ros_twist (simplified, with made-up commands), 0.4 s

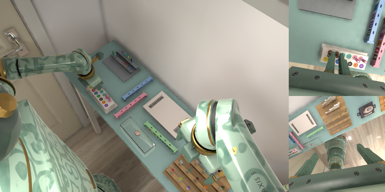R 397 -107 368, 0 0 -100, 0 -100 0, 110. L 308 402 59, 20 3 -98, 19 -98 1, 11. Base. Camera 211 -182 932, 25 43 -87, 88 -48 1

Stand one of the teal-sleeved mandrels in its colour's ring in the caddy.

right_twist: {linear: {x: 0.000, y: 0.000, z: 0.000}, angular: {x: 0.00, y: 0.00, z: 0.00}}
right_gripper: {position: 0.110}
left_twist: {linear: {x: 0.037, y: 0.035, z: 0.041}, angular: {x: 0.00, y: 0.02, z: 0.02}}
left_gripper: {position: 0.011}
cmd_vel: {linear: {x: 0.000, y: 0.000}, angular: {z: 0.000}}
